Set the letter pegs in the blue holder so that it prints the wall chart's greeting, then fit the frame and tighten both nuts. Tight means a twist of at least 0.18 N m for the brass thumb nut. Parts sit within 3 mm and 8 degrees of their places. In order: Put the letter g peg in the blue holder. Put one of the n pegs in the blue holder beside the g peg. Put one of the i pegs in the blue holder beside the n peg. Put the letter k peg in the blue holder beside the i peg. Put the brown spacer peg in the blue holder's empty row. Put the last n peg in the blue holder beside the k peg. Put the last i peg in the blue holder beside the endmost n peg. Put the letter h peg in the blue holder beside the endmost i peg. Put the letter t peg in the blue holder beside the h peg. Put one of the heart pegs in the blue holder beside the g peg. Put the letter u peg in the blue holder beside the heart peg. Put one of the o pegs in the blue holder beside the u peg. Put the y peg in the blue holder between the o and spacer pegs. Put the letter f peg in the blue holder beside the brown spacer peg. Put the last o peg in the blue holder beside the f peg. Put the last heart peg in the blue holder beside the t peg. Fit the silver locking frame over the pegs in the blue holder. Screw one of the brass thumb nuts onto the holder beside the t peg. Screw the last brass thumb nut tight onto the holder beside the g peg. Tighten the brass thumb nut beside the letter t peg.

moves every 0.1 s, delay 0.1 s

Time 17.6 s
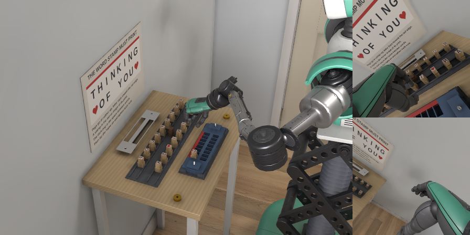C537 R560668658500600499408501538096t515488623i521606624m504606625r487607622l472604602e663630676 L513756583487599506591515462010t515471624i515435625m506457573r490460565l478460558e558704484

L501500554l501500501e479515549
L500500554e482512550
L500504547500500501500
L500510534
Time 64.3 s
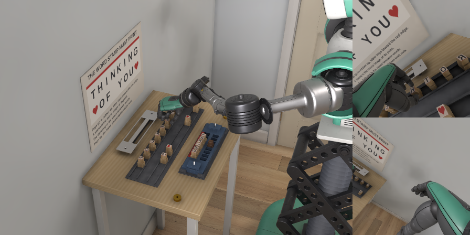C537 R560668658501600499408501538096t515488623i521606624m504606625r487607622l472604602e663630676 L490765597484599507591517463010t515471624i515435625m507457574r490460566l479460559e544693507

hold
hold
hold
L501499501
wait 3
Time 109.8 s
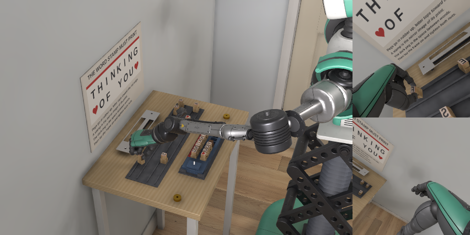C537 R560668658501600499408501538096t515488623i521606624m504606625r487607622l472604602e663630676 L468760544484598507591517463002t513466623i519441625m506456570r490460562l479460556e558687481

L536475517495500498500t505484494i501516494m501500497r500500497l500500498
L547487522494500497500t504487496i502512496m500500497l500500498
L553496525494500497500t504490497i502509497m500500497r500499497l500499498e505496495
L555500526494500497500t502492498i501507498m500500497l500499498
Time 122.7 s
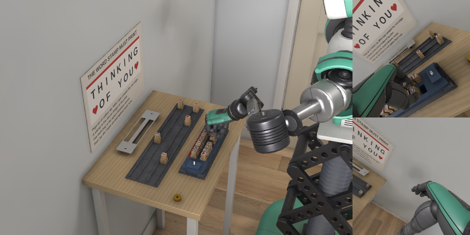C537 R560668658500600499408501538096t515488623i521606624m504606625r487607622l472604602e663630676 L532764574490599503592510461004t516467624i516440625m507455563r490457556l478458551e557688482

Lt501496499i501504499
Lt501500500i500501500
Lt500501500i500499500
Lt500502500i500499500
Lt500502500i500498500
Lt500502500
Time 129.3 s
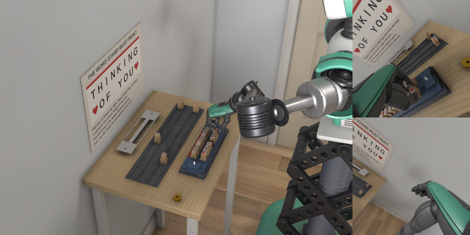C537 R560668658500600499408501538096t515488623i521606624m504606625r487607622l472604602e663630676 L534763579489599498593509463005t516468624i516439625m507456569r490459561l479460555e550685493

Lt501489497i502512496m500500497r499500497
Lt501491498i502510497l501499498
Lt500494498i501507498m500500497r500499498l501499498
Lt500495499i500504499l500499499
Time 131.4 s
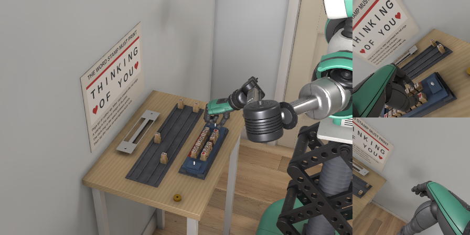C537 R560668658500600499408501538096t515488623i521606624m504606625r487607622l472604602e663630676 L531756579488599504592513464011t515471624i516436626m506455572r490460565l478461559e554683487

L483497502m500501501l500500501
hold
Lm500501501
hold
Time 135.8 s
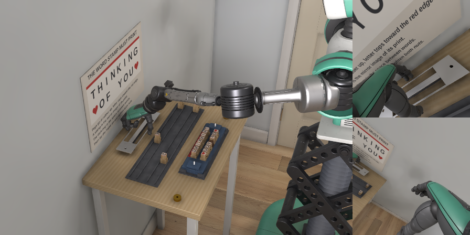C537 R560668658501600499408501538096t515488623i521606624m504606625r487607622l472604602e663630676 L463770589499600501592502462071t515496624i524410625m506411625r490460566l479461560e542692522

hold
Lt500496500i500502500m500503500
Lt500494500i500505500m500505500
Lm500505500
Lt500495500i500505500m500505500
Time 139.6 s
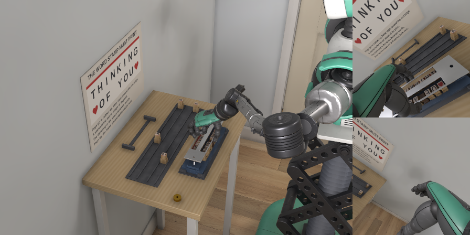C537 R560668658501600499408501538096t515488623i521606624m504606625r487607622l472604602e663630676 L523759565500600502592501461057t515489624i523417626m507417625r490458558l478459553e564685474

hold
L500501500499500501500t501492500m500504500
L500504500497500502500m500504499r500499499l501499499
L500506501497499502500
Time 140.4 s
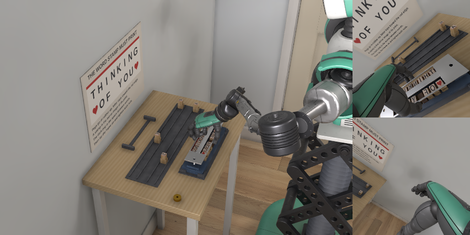C537 R560668658501600499408501538096t515488623i521606624m504606625r487607622l472604602e663630676 L523762565498600499592502462056t515488625i524417626m507417625r490458558l479459552e562685476

L501507500e500507500
L500508500e500508500
L500507500t499495499i500503500m499503500e499504501
L500505500t499497499r500500501l500501501
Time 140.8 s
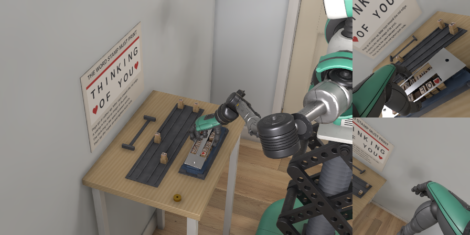C537 R560668658501600499408501538096t515488623i521606624m504606625r487607622l472604602e663630676 L524765565498600499592501462051t516485625i523418626m507420625r490458558l479459552e562687476

Lt499498500r500501502l500501502
Lt500499500i500501500r500501503
Lm501500500r500501503l500501502
Lt500499500r500501503l500501502
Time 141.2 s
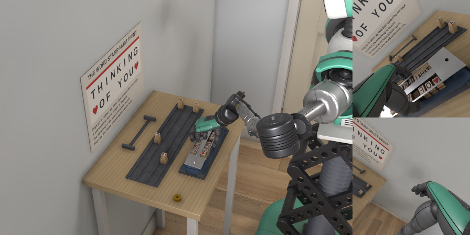C537 R560668658500600499408501538096t515488623i521606624m504606625r487607622l472604602e663630676 L524766565498600499592502462049t515485624i523420626m506421625r490459560l479460554e562687477

Ll500501503
Lt500499500r500500502
Li500500499
Lt500499500r500500502l501500501
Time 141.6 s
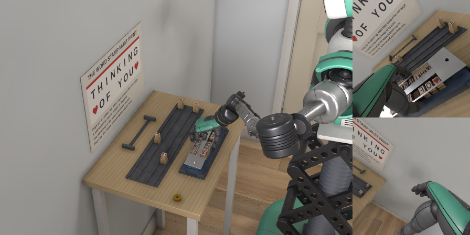C537 R560668658500600499408501538096t515488623i521606624m504606625r487607622l472604602e663630676 L524766565498600499592502462050t515485624i523420625m507421625r490459563l478461557e562687477

hold
Lt500503500i500499500m499497500r500500502l500500502
Lt501504500m499496501l500500502
L500500500i500499501
L500498501t500501500m500499500r500501501
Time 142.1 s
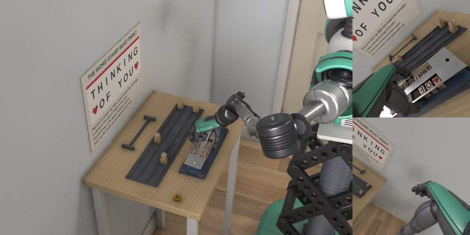C537 R560668658501600499408501538096t515488623i521606624m504606625r487607622l472604602e663630676 L524766565498600499592502462055t515488624i524419625m506418625r490459565l479461559e562687477

L501497501
L501498500500501500500
L501500500m500501500
L501501500
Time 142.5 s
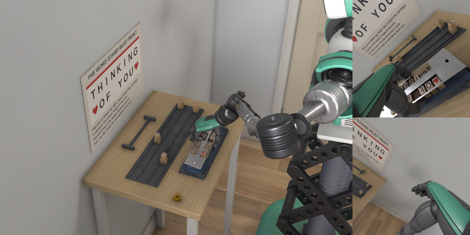C537 R560668658500600499408501538096t515488623i521606624m504606625r487607622l472604602e663630676 L524766565498600499592501461055t515489624i524418626m506418625r491460566l479461560e562687477

L501502500
L500503500
hold
hold
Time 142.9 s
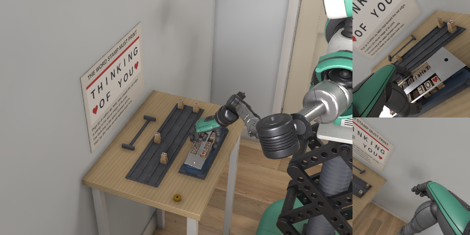C537 R560668658501600499408501538096t515488623i521606624m504606625r487607622l472604602e663630676 L524767565498600499592502461055t515489624i524418626m506418625r491460566l479461560e562688477

hold
Lt500504500i500495499m501495500
Lt500508500i500490499m501490500
Li500492500m500491500
Li500497500m500496500
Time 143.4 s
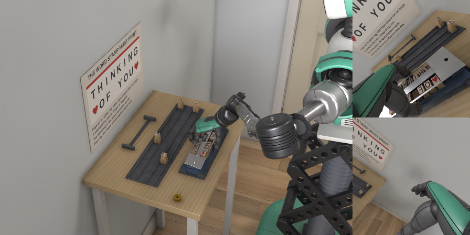C537 R560668658501600499408501538096t515488623i521606624m504606625r487607622l472604602e663630676 L524767565498600499592501461070t515495624i524410625m507410625r491460566l479461560e562688477

hold
Li500501500m500501500
hold
L500499500501500501500
L500498499502500502500
L500497499504499502500
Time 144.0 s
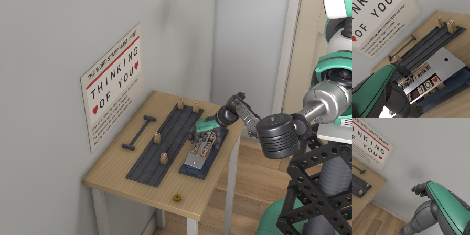C537 R560668658501600499408501538096t515488623i521606624m504606625r487607622l472604602e663630676 L524766565497600500592503461071t515497624i524410625m507410625r491460566l479461560e562688476

L500495499505499503500
L500494498507499504500
L500493497509499505500
L499494497508499505500
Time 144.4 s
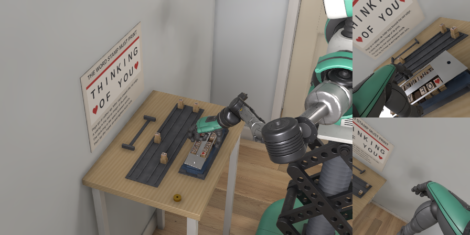C537 R560668658501600499408501538096t515488623i521606624m504606625r487607622l472604602e663630676 L523765564492599507592510463071t515497624i524410625m507410625r491460566l479461560e565689473

L500495499506499504500
L500497500
L500499500502500500500
hold
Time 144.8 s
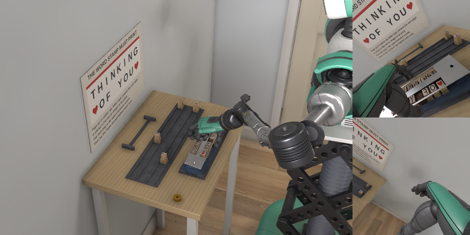C537 R560668658501600499408501538096t515488623i521606624m504606625r487607622l472604602e663630676 L523763564488598515592517465071t515497624i524410625m507410625r491460566l479461560e569690470

hold
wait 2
Lt500495500i500505500m500505500
L500499500t500494500i500506500
Lm500505500
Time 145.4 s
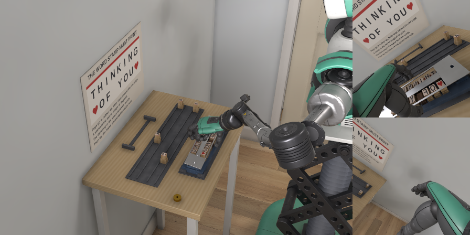C537 R560668658500600499408501538096t515488623i521606624m504606625r487607622l472604602e663630676 L523763564488598515592517465070t515496624i524411625m507411625r491460566l479461560e569690470

Lt500499500i500501500m500501500
Lt500495500i500503500m500502500r500500499l500500499
Lt500499500i500501500m500501500r499500500l501500500
Lt500498500i500501500l501500500
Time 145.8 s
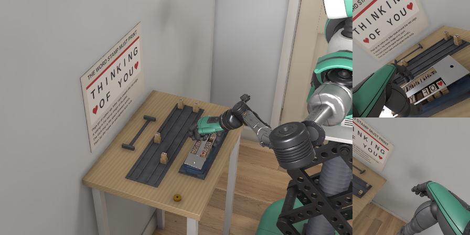C537 R560668658500600499408501538096t515488623i521606624m504606625r487607622l472604602e663630676 L523763564488598515592517465059t515490624i524417625m506416625r490460566l479461559e570690470

Lt500494500i500503500m500503500r500499498l500500499
Lt500493500i500504500r500500497l500500497
Lt500492500i500505500m500504500
Lr500500497l501500497
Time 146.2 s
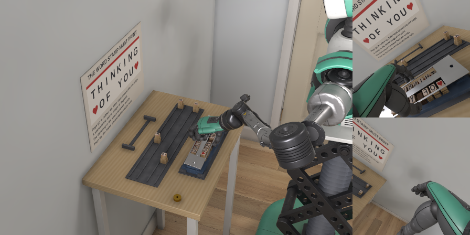C537 R560668658500600499408501538096t515488623i521606624m504606625r487607622l472604602e663630676 L523763564488598515592517465056t515489624i524418625m506417625r490460563l479461557e570690470

Lr500500497
Ll501499498
Lm500503499r500500497l500500498
L500500500499500499500r500499498l500499498
L500499500498500497500t501493500
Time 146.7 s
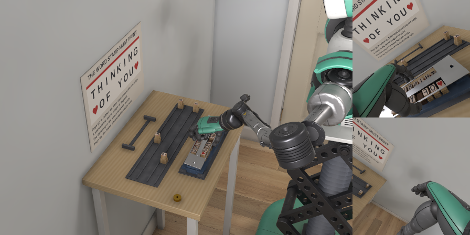C537 R560668658500600499408501538096t515488623i521606624m504606625r487607622l472604602e663630676 L523763564489598515592516465056t515489625i524418625m507418625r490460559l479460554e569689470

L499499500498501495500l500499499
L499499500498501494500r500499499
L498499501497501493500
L499498501497501493500t500492499r500499499
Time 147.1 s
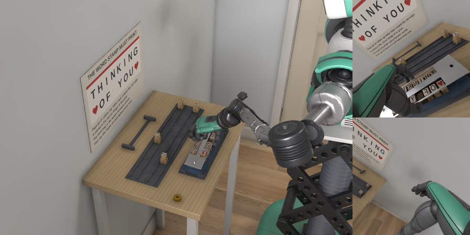C537 R560668658500600499408501538096t515488623i521606624m504606625r487607622l472604602e663630676 L523763564497599512593507463056t515489625i524418625m507418625r490459558l479459553e568689471

L499498500497501494500
Lr499499499
Lt500493500
Lt500494500
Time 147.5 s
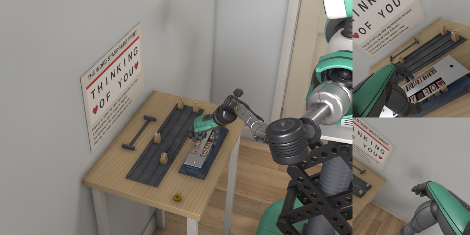C537 R560668658501600499408501538096t515488623i521606624m504606625r487607622l472604602e663630676 L523762564502600509593501462056t515489624i524418625m507418625r490458558l478459553e567688472

Lt500495500i499503500m500502500r500500501
Lt500494500
Lt500493500m500503500
L501500500i500504500
Lr500500499
L501501501499500500500t500493499
hold
L500502501498500500500
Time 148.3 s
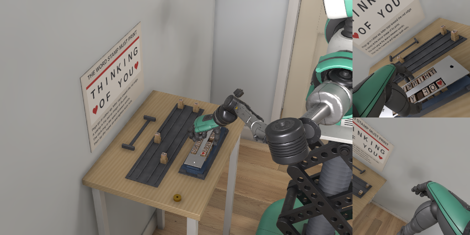C537 R560668658500600499408501538096t515488623i521606624m504606625r487607622l472604602e663630676 L523763564502600508593501462056t515489624i524418626m507417625r490458558l478459553e567688472

L500502500498500501500
L500502500497500501500t501494500
L501501500
L500500501t501495500i500503500m500502500r500500501
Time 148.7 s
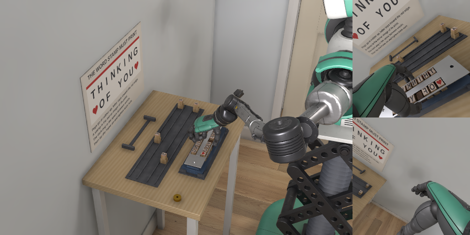C537 R560668658501600499408501538096t515488623i521606624m504606625r487607622l472604602e663630676 L523764564501600505593501462056t515489624i524418626m507417625r490458558l478459553e565688474

Ll500500501
hold
Lt500494500r500500501
L500500500500500501500
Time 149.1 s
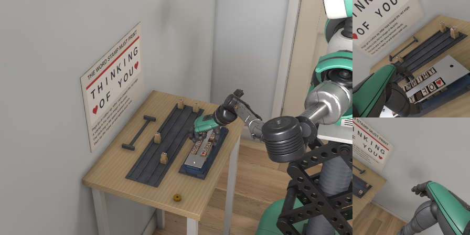C537 R560668658501600499408501538096t515488623i521606624m504606625r487607622l472604602e663630676 L523764564501600505593501462057t515489624i524418626m507417626r490458559l478459554e565688474

L501500499499500502500
L501501499498501502500i499504500
L501502500t500493499m499503499r500500499
L500503501498500501500l501500499
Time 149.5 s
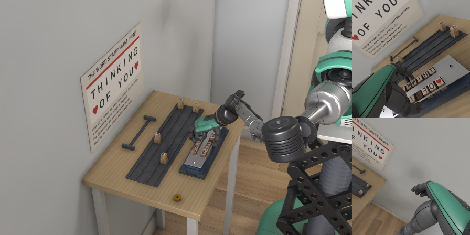C537 R560668658500600499408501538096t515488623i521606624m504606625r487607622l472604602e663630676 L523764564499600503592502462057t515489624i523418626m507417626r490458559l478459554e564688474

L500503501
L500503500
L500503500
L500503500t501494500
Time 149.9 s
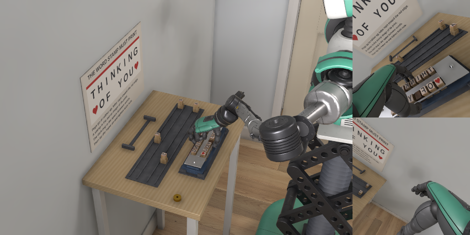C537 R560668658501600499408501538096t515488623i521606624m504606625r487607622l472604602e663630676 L523766564498600502592502462056t515489624i523418626m506417625r490458559l479459553e563688475

L500501500
Lt500495500
Lt500494500l500500501
hold
Li500503500
Lt500498500i500501500m500501500l500500499
Lt500501500i500499500m500499500l500500499
Lt500501500i500499500
Lt500502500i500498500m500498500
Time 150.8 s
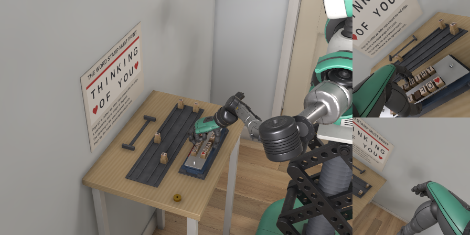C537 R560668658501600499408501538096t515488623i521606624m504606625r487607622l472604602e663630676 L523766564498600502592502462059t515491624i523417626m506417625r490458558l478459553e563688475

Lt500502500i500497500m500497500
Lt500504500i500496500m500495500
Lr500500502l500500502
Li500498500r500500503l500500503
Lr500500504
